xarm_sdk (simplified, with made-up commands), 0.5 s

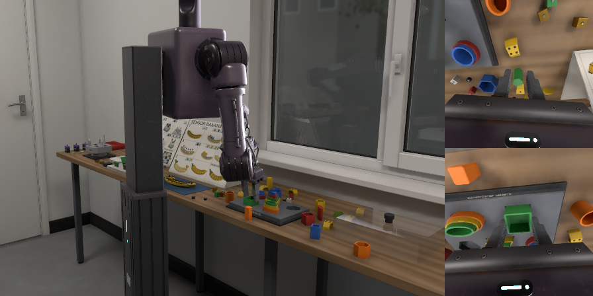R 324 58 53, 17 5 -98, -28 96 0, 43. L 389 232 95, 17 1 -98, -9 100 0, 27. Base. Camera -483 -1344 556, 43 88 -19, 90 -44 1
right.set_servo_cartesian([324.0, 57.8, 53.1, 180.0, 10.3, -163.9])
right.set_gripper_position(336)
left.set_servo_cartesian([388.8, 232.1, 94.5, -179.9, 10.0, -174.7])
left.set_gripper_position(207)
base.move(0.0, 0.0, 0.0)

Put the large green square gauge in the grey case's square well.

right.set_servo_cartesian([324.0, 58.1, 41.5, 180.0, 10.2, -163.9])
right.set_gripper_position(413)
left.set_servo_cartesian([388.9, 232.1, 94.5, -180.0, 10.0, -174.7])
base.move(0.0, 0.1, 0.0)
